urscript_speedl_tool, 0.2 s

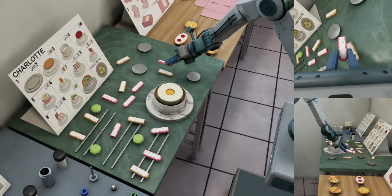R 97 987 1116, -71 68 18, 64 51 58, 22. Base. Camera 1065, 0 74 67, 100 1 0

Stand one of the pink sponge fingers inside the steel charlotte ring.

speedl(in_tool([-0.100, -0.093, -0.114, -0.18, 0.09, 1.75]), a=5)
rq_move(204)
set_base([0.000, 0.000, 0.00])
